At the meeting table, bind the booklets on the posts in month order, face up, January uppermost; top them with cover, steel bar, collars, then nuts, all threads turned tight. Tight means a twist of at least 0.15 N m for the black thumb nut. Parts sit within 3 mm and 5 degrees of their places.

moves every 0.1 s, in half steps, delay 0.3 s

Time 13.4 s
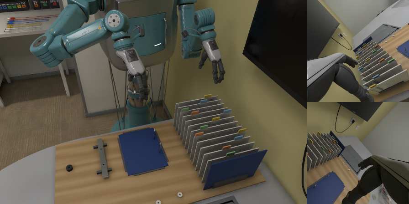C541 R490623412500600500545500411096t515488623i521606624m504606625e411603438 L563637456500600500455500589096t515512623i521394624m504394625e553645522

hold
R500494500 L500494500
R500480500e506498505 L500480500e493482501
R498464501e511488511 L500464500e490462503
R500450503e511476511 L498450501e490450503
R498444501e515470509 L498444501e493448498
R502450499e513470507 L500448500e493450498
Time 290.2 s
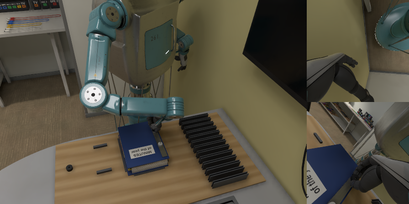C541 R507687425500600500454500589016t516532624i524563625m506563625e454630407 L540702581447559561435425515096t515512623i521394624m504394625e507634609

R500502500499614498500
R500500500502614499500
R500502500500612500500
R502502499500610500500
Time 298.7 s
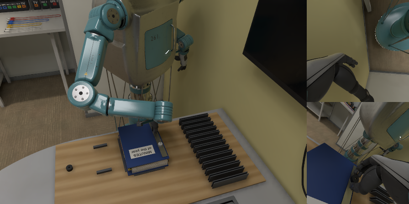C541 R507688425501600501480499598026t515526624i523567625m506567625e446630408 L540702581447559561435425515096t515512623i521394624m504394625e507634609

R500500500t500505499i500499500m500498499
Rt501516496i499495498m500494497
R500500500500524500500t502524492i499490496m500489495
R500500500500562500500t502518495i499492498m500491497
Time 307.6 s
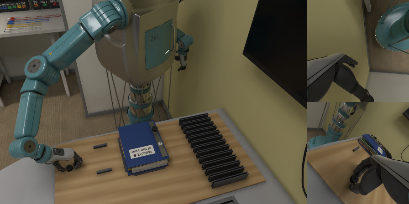C541 R421704386500600500591500541033t515523624i524571625m506571625e402622433 L540702581447559561435425515096t515512623i521394624m504394625e507634609

Rt500504500i500495500m500495500
Ri500495500m500495500
Rt500501500i500494500m500495500
Rt500502499i499499499m500499499
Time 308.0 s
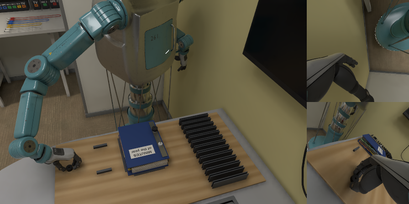C541 R421704386500600500591500541024t515527624i524566625m506566625e402622433 L540702581447559561435425515096t515512623i521394624m504394625e507634609

Rt501507498i499498499m500498498
Rt501512497i499497498m500497498
Rt501512497i499495498m500495498
Ri499494498
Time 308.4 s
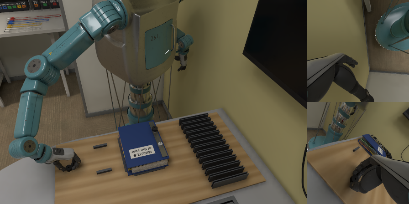C541 R421704386500600500591500540020t515527624i524562626m506562626e402622433 L540702581447559561435425515096t515512623i521394624m504394625e507634609

hold
hold
R519490498504494499500e502490486
R539478495507486499500
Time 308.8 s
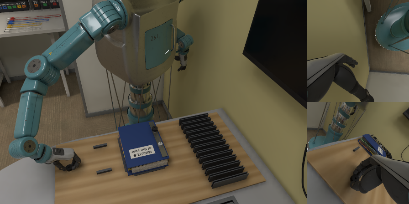C541 R421704386500600500591500541018t515530624i524563625m506562625e402622433 L540702581447559561435425515096t515512623i521394624m504394625e507634609

R569468492509478498500
R592464495510470497500
R610458498510464497500
R618452502508460497500
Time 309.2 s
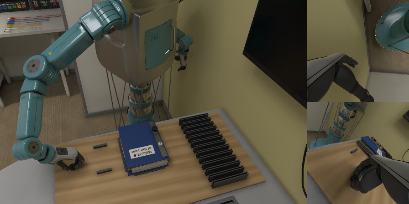C541 R424702385500600502589499545018t515530624i524563625m506562625e403620430 L540702581447559561435425515096t515512623i521394624m504394625e507634609

R621452510505460496500
R621454520502460496500
R623460529499462496500
R622466534498462497500
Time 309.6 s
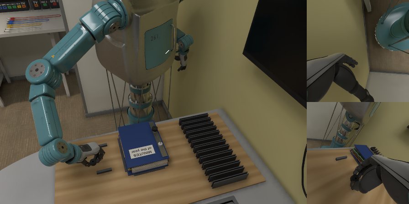C541 R449692386500600509573494568018t515530624i524563625m506562625e409619422 L540702581447559561435425515096t515512623i521394624m504394625e507634609

R621474538496462495500
R620480541495464494500
R620486544494466495500
R614490543493468498500
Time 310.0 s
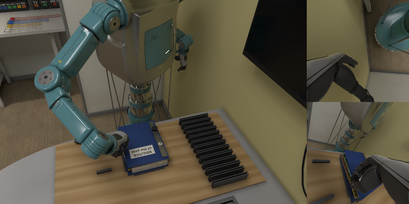C541 R475684392499600508551494586018t515530624i524563625m506562625e418621415 L540702581447559561435425515096t515512623i521394624m504394625e507634609

R597494537493474498500
R579496530495478496500
R560500522496484498500
R545502516497488500500
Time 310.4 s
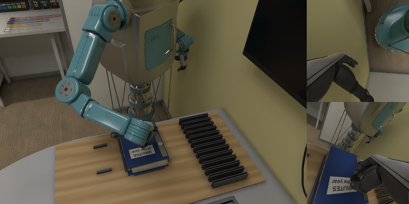C541 R497682400500600504531496595018t515530624i524563625m506562625e435629411 L540702581447559561435425515096t515512623i521394624m504394625e507634609

R530506510497492500500
R521510507
R511508504500498500500
hold
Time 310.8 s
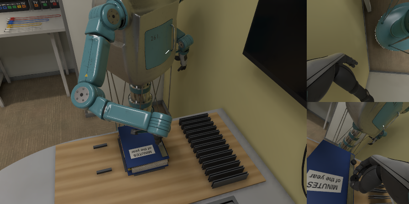C541 R511682405500600500517500599018t515530624i524563625m506562625e447633410 L540702581447559561435425515096t515512623i521394624m504394625e507634609

hold
hold
hold
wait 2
R497502500
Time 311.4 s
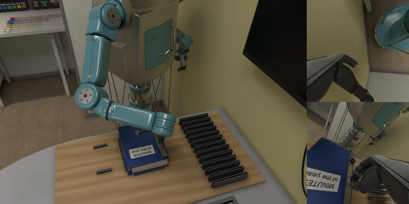C541 R513683406500600500516500599018t515530624i524563625m506562625e450634410 L540702581447559561435425515096t515512623i521394624m504394625e507634609

R497506500
R497506500
R498508501
R500508500
R500508500
R500508500
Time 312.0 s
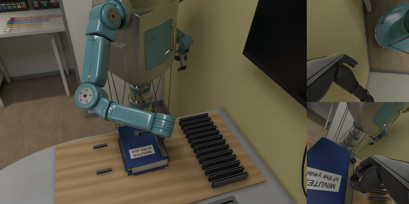C541 R513684406500600500516500599018t515530624i524563625m506562625e450634411 L540702581447559561435425515096t515512623i521394624m504394625e507634609

R500510500
R500510500
R500508500
R500506500
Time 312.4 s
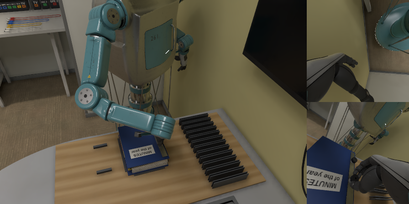C541 R513686406500600500516500599018t515530624i524563625m506562625e450635411 L540702581447559561435425515096t515512623i521394624m504394625e507634609

hold
R500500500t500511497m500496499
hold
hold
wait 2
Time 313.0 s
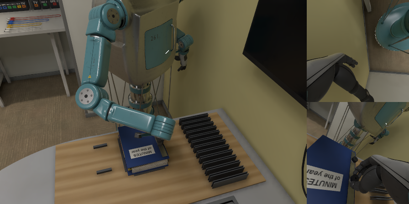C541 R513687406500600500516500599018t515530624i524563625m506562625e450635411 L540702581447559561435425515096t515512623i521394624m504394625e507634609

hold
R500500500500514500500t500512497m500495498
R500500500500530500500t500514496i499493498m500494497
R500500500500554500500
R500502500500574500500t502514496m499493498
R500502500500590500500
R501502502500598500500
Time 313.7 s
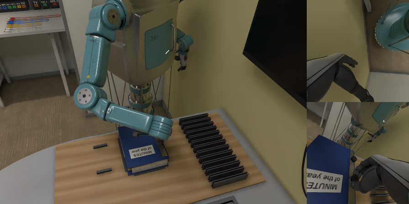C541 R513687406500600500526500597018t514530624i524563625m507562625e448635412 L540702581447559561435425515096t515512623i521394624m504394625e507634609

R501502502500602500500e425512553
R501502502500602500500
R501502502500602500500e453528574
R502502503499602498500
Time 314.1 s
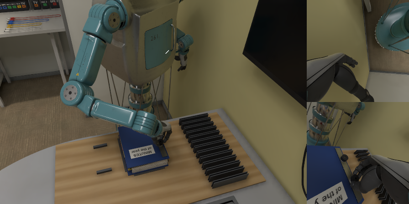C541 R513687406500600500576500564017t514530624i524563625m506562625e433636418 L540702581447559561435425515096t515512623i521394624m504394625e507634609

R502502503499602498500e502558604
R503502500500602500500
R503502500500604500500
R503502500498604501500t502512497i499495499m500496498
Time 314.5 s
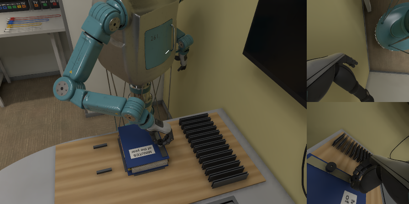C541 R513687406500600500600500496017t514530624i524562625m506562625e423642433 L540701581447559561435425515096t515512623i521394624m504394625e507634609

R503502500500598503500t501504499i500498499m500499499e589546598
R504502502501578502500t500499500i500501500m500501500e562524548
R503502500500514500500t500499500m500501500e494496479
R502502499498444501500t501499500i500502500m500502500
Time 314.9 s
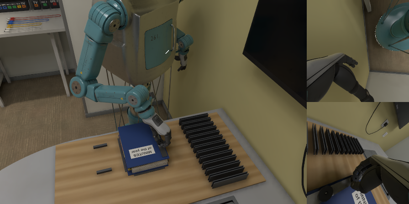C541 R513687406500600500571500430017t514529624i524562625m506562625e433655456 L540702581447559561435425515096t515512623i521394624m504394625e507634609

R500502500498402501500t501498500i500503500m500502500
R500500500500390500500m500502500
R500500500503386500500
R499500498503384500500t501500500i500501500m500503500e473410370
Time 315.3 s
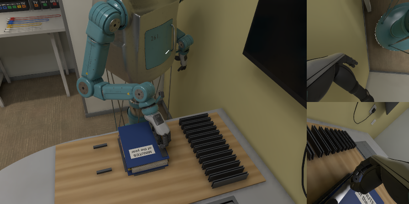C541 R513687406500600500561500421022t514527624i524563625m506564625e434655455 L540702581447559561435425515096t515512623i521394624m504394625e507634609

R498500497502384499500t500501500
R499498496502386499500i500501500e535452415
R500498497502386499500t501500500
R502498499502384499500m501500500
